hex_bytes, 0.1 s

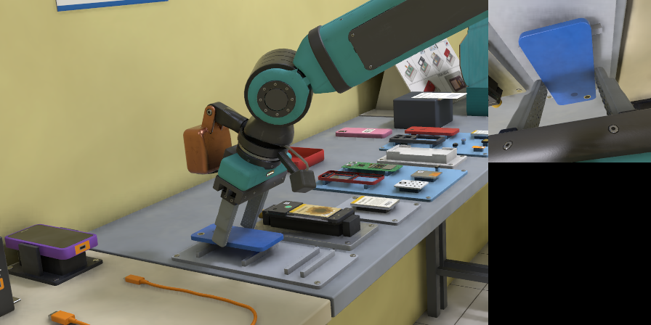R -40 327 944, -34 91 24, -57 0 -82, 59. Base. Camera 367, -2 24 97, 100 9 0

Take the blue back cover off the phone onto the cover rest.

8067FF80F8008008008DE800800800
